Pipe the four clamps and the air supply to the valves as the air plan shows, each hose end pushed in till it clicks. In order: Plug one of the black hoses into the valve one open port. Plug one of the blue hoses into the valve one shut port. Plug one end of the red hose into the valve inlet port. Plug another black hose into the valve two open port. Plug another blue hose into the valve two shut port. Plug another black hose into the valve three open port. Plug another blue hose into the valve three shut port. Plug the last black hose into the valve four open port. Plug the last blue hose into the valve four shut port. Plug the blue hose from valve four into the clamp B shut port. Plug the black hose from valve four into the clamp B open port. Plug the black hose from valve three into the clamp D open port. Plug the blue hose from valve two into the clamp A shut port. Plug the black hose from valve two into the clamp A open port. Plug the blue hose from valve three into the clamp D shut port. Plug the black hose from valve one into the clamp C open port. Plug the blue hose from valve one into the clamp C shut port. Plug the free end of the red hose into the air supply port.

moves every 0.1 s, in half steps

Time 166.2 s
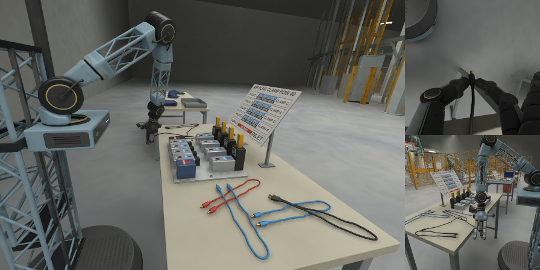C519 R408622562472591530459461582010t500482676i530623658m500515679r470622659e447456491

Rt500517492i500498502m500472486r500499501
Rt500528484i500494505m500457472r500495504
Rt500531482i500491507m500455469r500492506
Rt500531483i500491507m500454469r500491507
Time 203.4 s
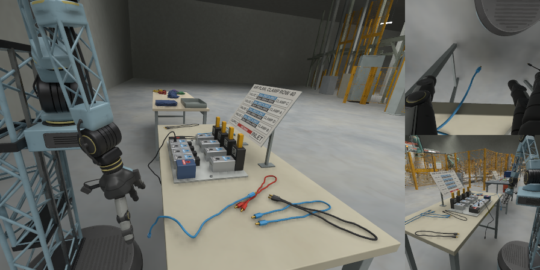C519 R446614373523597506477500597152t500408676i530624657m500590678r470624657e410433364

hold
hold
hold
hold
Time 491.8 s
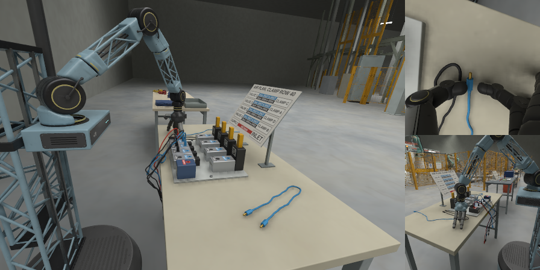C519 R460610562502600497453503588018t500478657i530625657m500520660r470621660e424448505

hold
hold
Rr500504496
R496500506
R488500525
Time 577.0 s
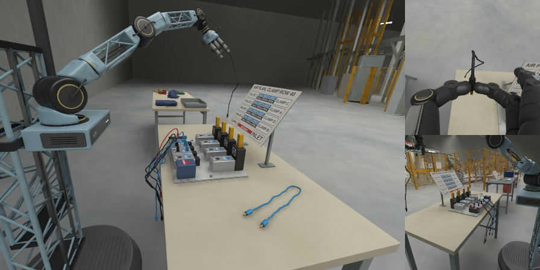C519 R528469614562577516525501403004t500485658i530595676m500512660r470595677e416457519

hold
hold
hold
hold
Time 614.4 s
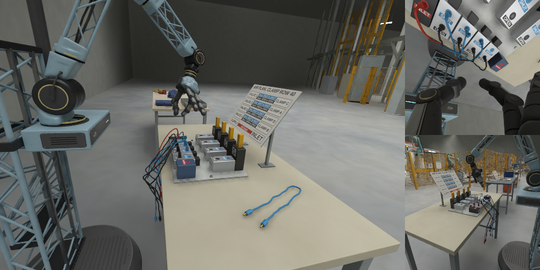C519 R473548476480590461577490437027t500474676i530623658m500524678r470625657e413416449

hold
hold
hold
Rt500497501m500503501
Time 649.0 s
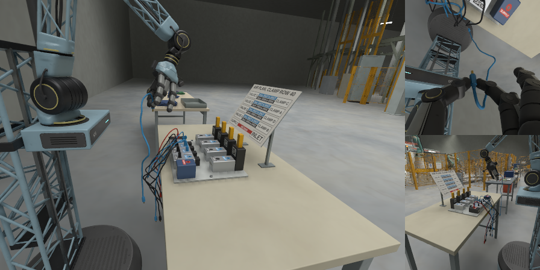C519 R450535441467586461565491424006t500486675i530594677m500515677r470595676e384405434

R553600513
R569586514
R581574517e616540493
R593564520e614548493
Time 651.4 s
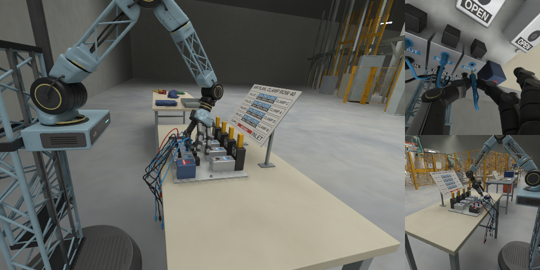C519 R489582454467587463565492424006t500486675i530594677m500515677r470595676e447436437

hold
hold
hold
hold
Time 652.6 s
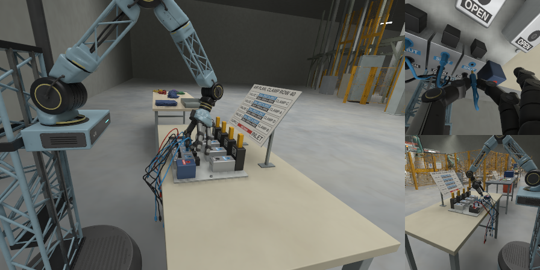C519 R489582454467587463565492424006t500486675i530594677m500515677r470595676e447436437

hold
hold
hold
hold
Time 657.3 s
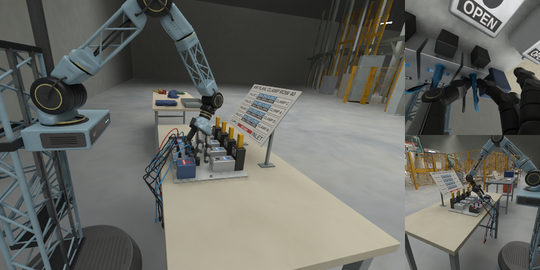C519 R488591453465585461565491424006t500486674i530594677m500515677r470595676e453442439

R502496500
hold
hold
hold
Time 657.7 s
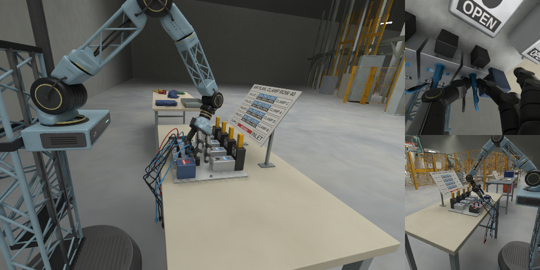C519 R488591453465585461565491424006t500486675i530594677m500515677r470595676e453442439

hold
R500500500500500500500
hold
hold
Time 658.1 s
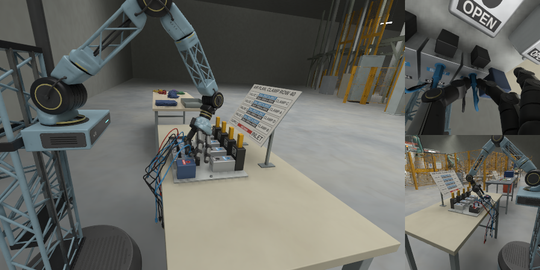C519 R488591453465585462565492424006t500486674i530594677m500515677r470595676e453442438

hold
R500498500t500528484i500501499m500456472r500501500
R500498500498502500500t500517491i500511494m500469483r500510495
R502498500500502502500t500499498i500517491m500493496r500517491
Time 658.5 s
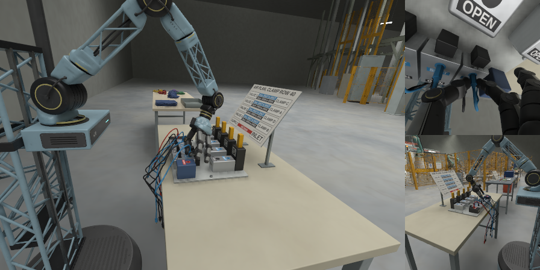C519 R488591453465585462564492424006t500486675i530597675m500515677r470598675e453442438

R502496500500502502500t500489501i500522487m500508501r500520487
R502488502500502500500t500489501i500519487m500510501r500516489
R504476506t500490501i500512490m500511501r500514489
R507460512t500492501i500507494m500505501
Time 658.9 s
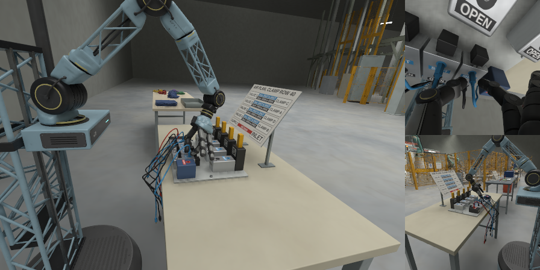C519 R489588454464585463563493423025t500475675i530621660m500523678r470620661e452441437

R511446517t500497500i500504496m500501500
R514430529498498498500t500501500m500499500
R515418543496498498500e471474514
R508408560496498498500t500502500i500504496e469474518
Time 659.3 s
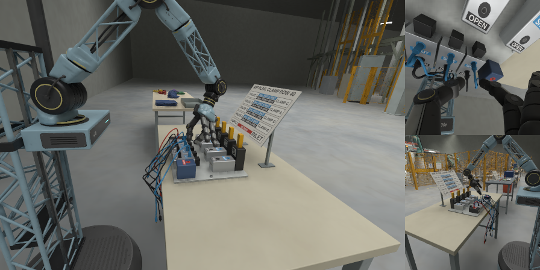C519 R492574460465585461564492424028t500473676i530621660m500524678r470624657e446436440

R503404570496498500500i500503497e466474526
R493408573496498500500e466476528
R484416569e467478524
R487436551i500503497e477484516
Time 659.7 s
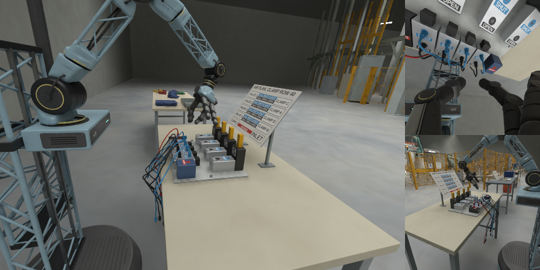C519 R491556473467585459565489425027t500474676i530620661m500524678r470624657e438430445

R490458533
R497482516i500503497
R498494506502500502500i500503497
Ri500503497
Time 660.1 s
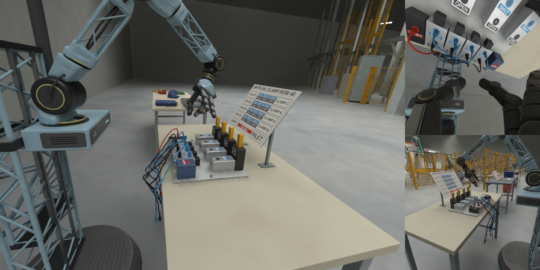C519 R490548479466585459565490425027t500474676i530618662m500524678r470624657e436428446

R500500498i500503497
Ri500503497
hold
R500500500
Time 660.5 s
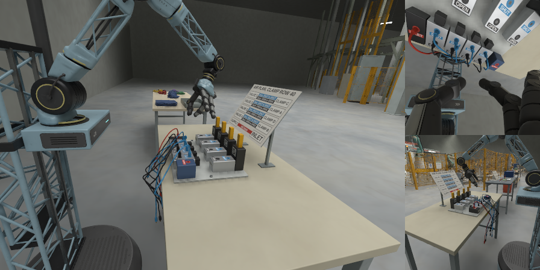C519 R490548479466585460565490425027t500474676i530616665m500524678r470624657e436429446

hold
R502502500i500506495
hold
R500500500
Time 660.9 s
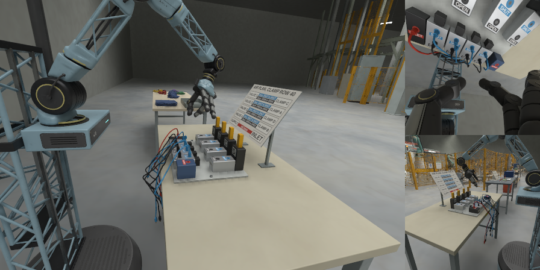C519 R490549479466585460565490425027t500474676i530617664m500524678r470624657e437429446

Ri500505496
Ri500505496 B497500500
Ri500505496 B488500500
Ri500504496 B476500500
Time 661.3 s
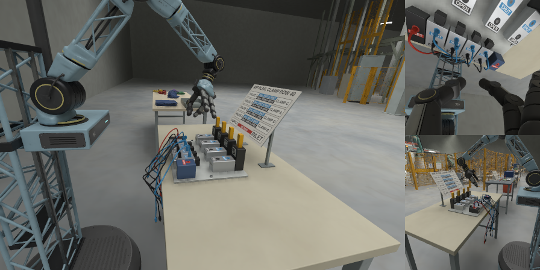C519 R488549479466585460565491425027t500474676i530622660m500524678r470624657e435429445

B464500501
B453500501
B445500501
B439500501
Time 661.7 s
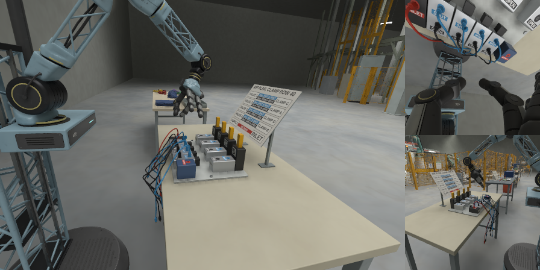C519 R469549474466585460565491425027t500474676i530624657m500524678r470624657e416429441

B436500501
B436500500
B438500500
B444500500
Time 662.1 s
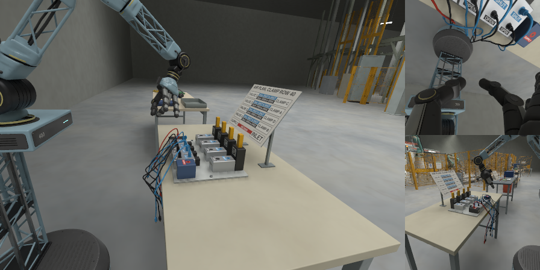C519 R443548468466585460565490425027t500474676i530625657m500524678r470624657e390429435

B452500500
B462500500
B474500500
B487500500
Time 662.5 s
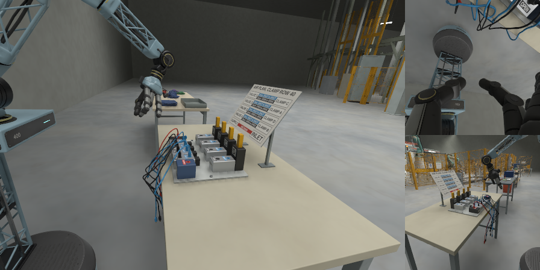C519 R427548464466585460565490425027t500474676i530625657m500524678r470624657e373429431

hold
hold
hold
hold
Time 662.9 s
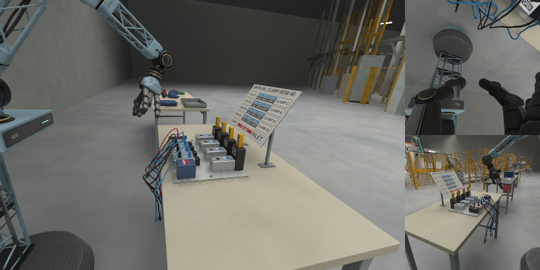C519 R426549464466585460565490425027t500474676i530625657m500524678r470624657e372429430

hold
R498498498508490503500
R496494498516476507500
R492490495525458508500
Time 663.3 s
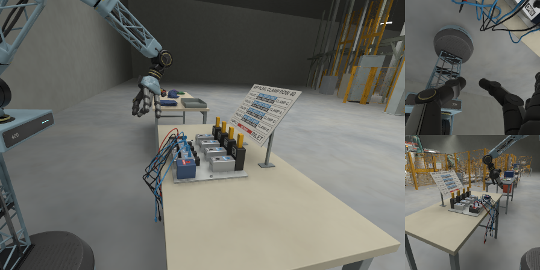C519 R425548463467586462571496430027t500474676i530625657m500524678r470624657e371428428

R488490497533442510500
R486488495535430512500
R486486493535424510500e459472453
R486488495533424508500
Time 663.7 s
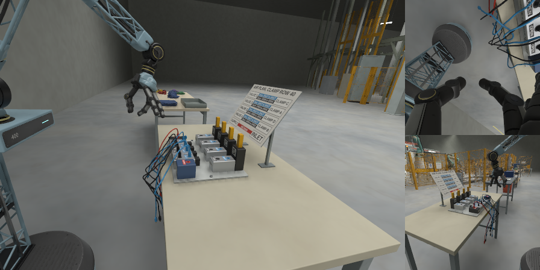C519 R423546463476592469594514467027t500474676i530625657m500524678r470624657e363422420

R486488495530424506500
R486488495526424504500
R486486495524424502500
R486486495522424501500e448476467
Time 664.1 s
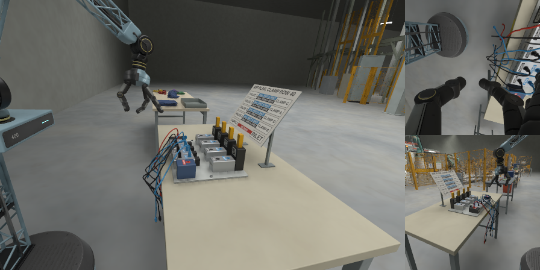C519 R420543462489597479592518535027t500474676i530625657m500524678r470624657e352416413

R486488495520424499500e448478467
R486490495518426497500
R488490495514426495500
R488488495512428493500
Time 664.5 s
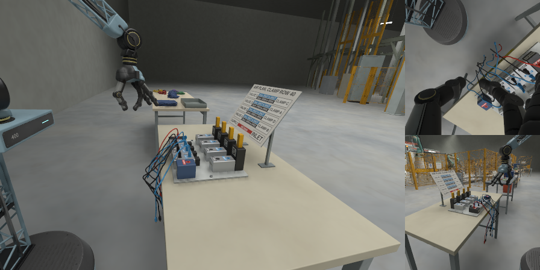C519 R417541461501599489558509581027t500474676i530625657m500524678r470625657e341411407

R488490495510432493500
R488490495507434491500
R490492497505438490500e448486497
R490492497503442490500
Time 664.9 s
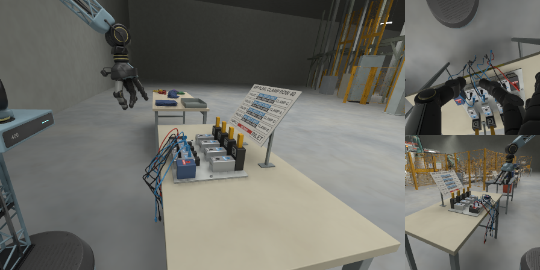C519 R415539461511599497512502599027t500474676i530625657m500524678r470625657e328408406

R492492497503448492500
R492494497501458492500
R494496498502468494500
R498498498502482496500
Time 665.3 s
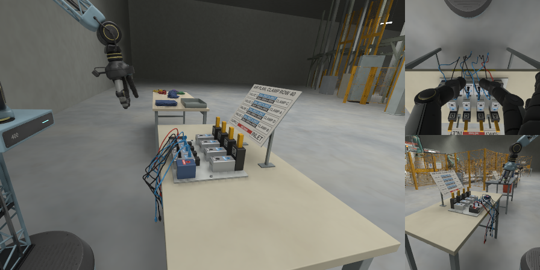C519 R413538460517599503479501598027t500474676i530625657m500524678r470625657e320406408

hold
hold
hold
hold
R498498500
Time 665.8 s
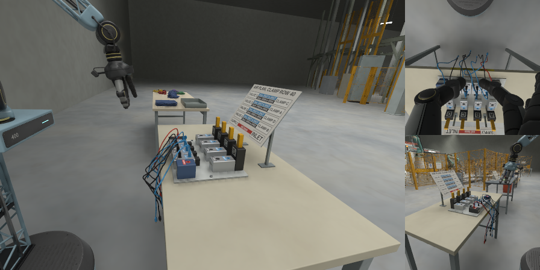C519 R414538460517598504477500597027t500474676i530625657m500524678r470625657e319405409

hold
hold
hold
hold
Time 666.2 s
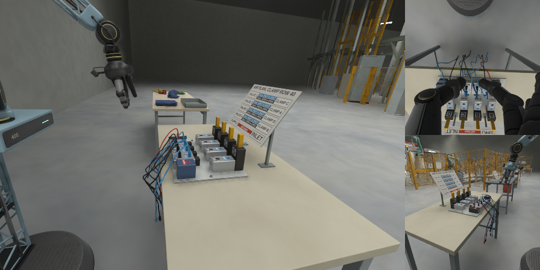C519 R413538460517598504477500597027t500474676i530625657m500524678r470625657e318405409

R498500500
hold
hold
hold
R500502500
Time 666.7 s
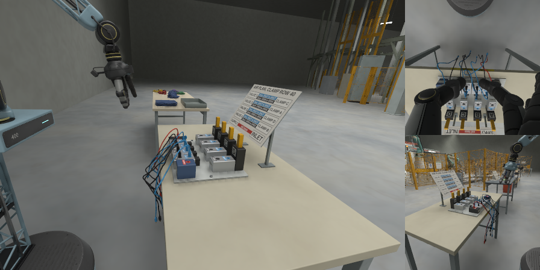C519 R413538460517598504477500597027t500474676i530625657m500524678r470625657e318405409

R500512500e504514494
R500526500e502528496
R500538500e502540498
R500548502e508544495
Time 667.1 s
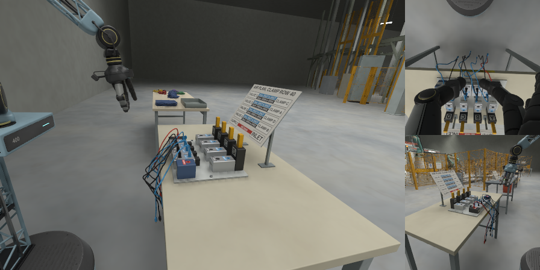C519 R413543460517598504477500597027t500474676i530625657m500524678r470625657e319410408

R500552500e510546493
R500548498e506544496
R500542500e502542500
R500540500e500542502
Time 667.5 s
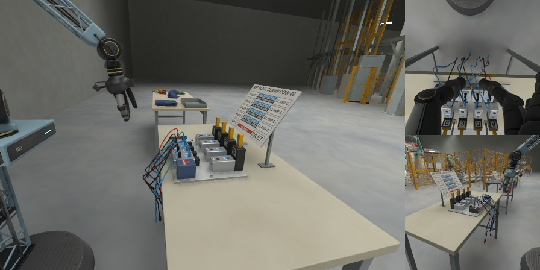C519 R413553460517598504477500597027t500474676i530625657m500524678r470625657e320420407

R500540500e500542502
R500540500e500540502
R500540500e500540502
R500540500e500540500
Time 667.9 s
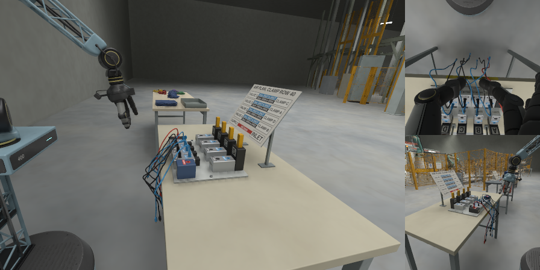C519 R413561460517598504477500597027t500474676i530625657m500524678r470625657e320429408

R500538500e500540500
R500538500e498540502
R500536500e496540502
R500530500e488538507
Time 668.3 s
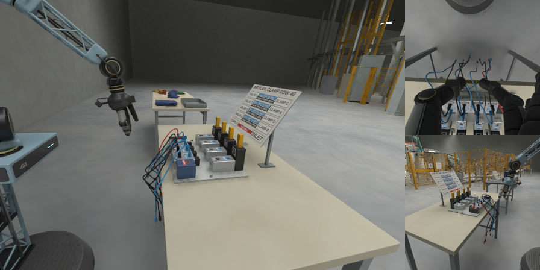C519 R413571460517598504477500597027t500474676i530625657m500524678r470625657e320437408

R500518500e489526509
Re494510504
hold
R500500498
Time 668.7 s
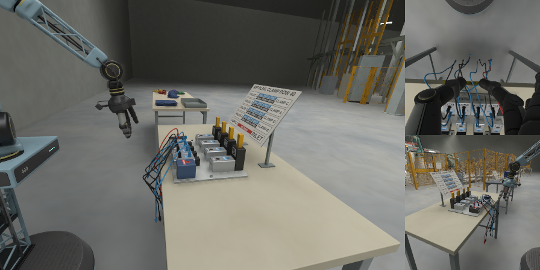C519 R413573460517598504477500597027t500474676i530625657m500524678r470625657e318440409

hold
hold
hold
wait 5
Re509504485
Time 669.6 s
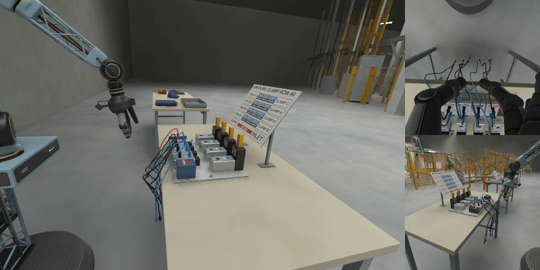C519 R413573460517598504477500597027t500474676i530625657m500524678r470625657e318440409

Re514504473
Re516506469
Re516506469
Re518508469
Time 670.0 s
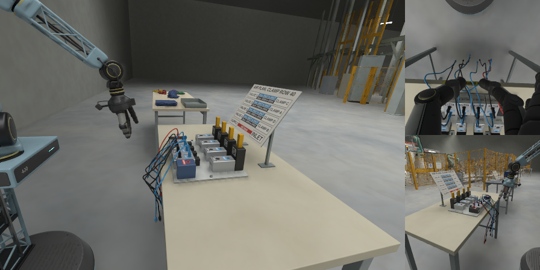C519 R413573460517598504477500597027t500474676i530625657m500524678r470625657e321442403

Re520508467
Re520508467
Re520510465
Re522512465
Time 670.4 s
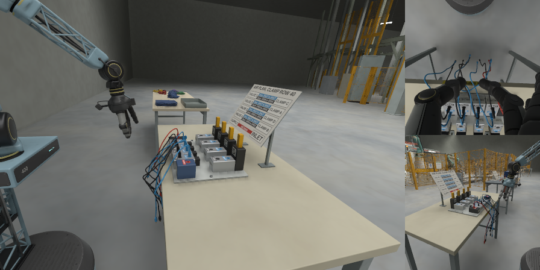C519 R413573460517598504477500597027t500474676i530625657m500524678r470625657e325443395

Re522512465
Re524514462
Re524516462
Re526516462
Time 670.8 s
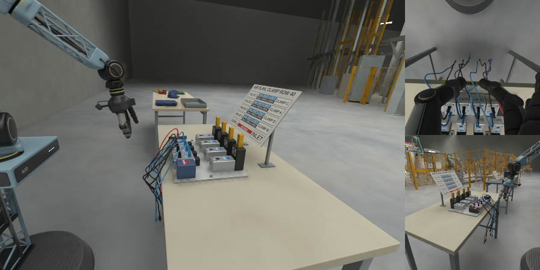C519 R413573460517598504477500597027t500474676i530625657m500524678r470625657e330446387

Re526516462
Re526518462
Re528520462
Re528522462
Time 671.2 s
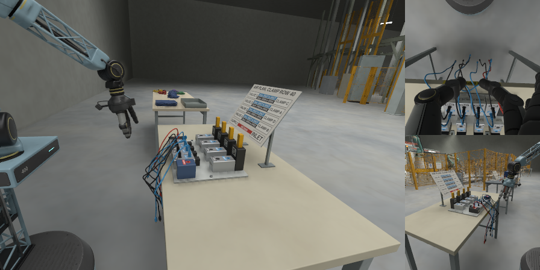C519 R413573460517598504477500597027t500474676i530625657m500524678r470625657e336450379

Re528522464
Re530524464
Re530526464
R500500500e532528464
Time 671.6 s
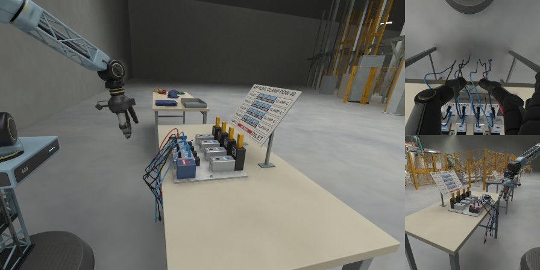C519 R413573460517598504477500597027t500474676i530625657m500524678r470625657e342455371

Re532528464
Re532530466
Re532532466
Re534534466
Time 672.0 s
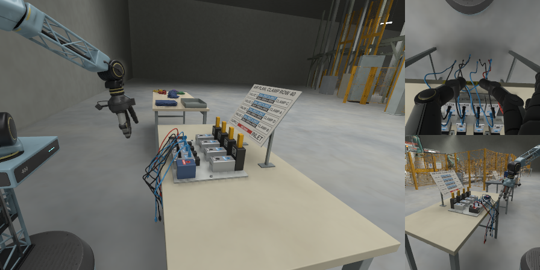C519 R413573460517598504477500597027t500474676i530625657m500524678r470625657e349462364

R500504498e530530472
R499514492498500502500e519518485
R501530482e507510491
R502552466500500500500e501512480
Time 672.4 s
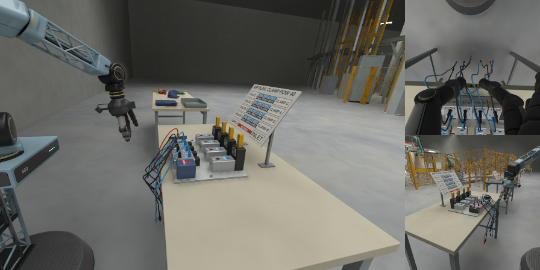C519 R413577457516599503477501597027t500474676i530625657m500524678r470625657e353466360

R503572452506500498500e500522462
R504588440510498497500e500534444
R504598434512498499500e502546434
R504602432512498501500e504554432
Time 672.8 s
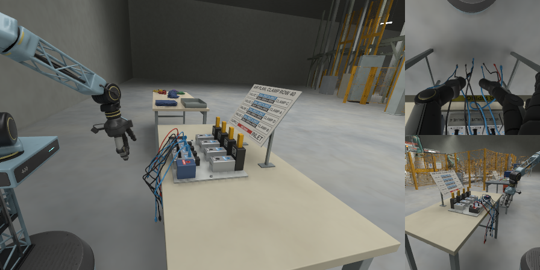C519 R414597444517598510476494597027t500474676i530625657m500524678r470625657e354474349

R502602432512498501500e506556435
R502602432510500501500e506558439
R506602433508500499500e509558447
R516600443506500496500e517556459
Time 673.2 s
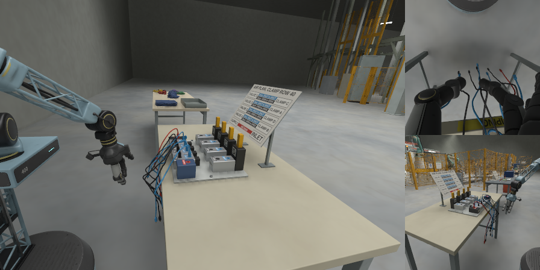C519 R415620430516597517475487596027t500474676i530625657m500524678r470625657e356487336

R529594458505500492500e530554472
R545588477505502486500e543556485
R556582494505502480500e551564489
R561572508503502478500e555580484
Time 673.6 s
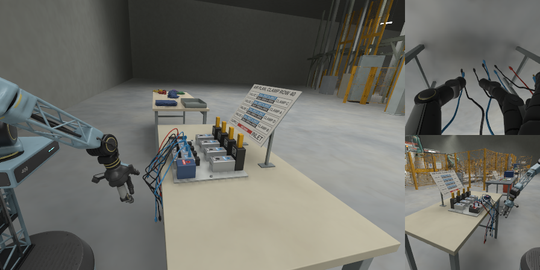C519 R425639426526594521474485596027t500474676i530625657m500524678r470625657e365500331

R565564514502504476500e552600475
R565560518502504474500e546616469
R563556518502504474500e540626469
R557550516500506476500
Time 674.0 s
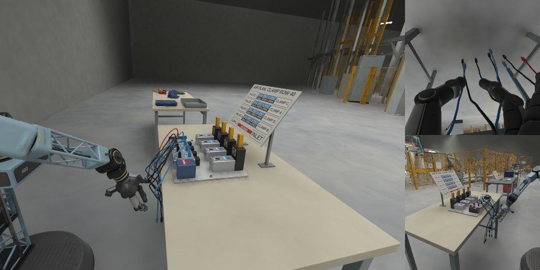C519 R439652430542588522474488596027t500474676i530625657m500524678r470625657e375523325

R543536513499506480500
R527522510499504486500
R512508505499504492500
R506500500
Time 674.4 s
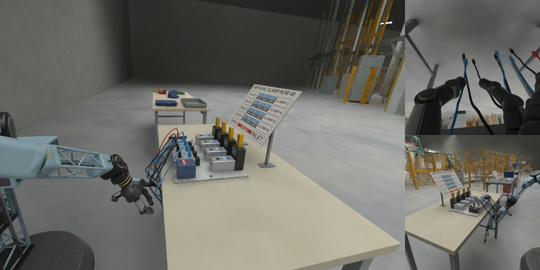C519 R444656431549585521476490597027t500474676i530625657m500524678r470625657e379537324

hold
hold
R500500500
hold
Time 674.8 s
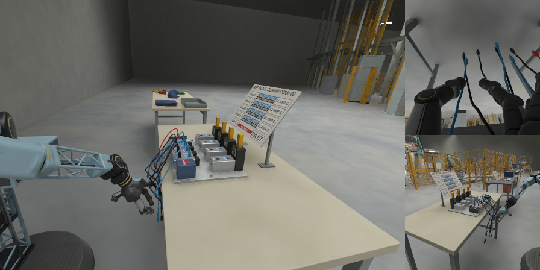C519 R444656431549585520477490597027t500474676i530625657m500524678r470625657e379537323

hold
hold
hold
hold
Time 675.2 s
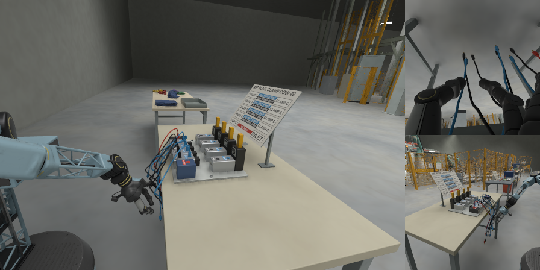C519 R444656431549585520477490597027t500474676i530625657m500524678r470625657e379537323

hold
hold
hold
hold
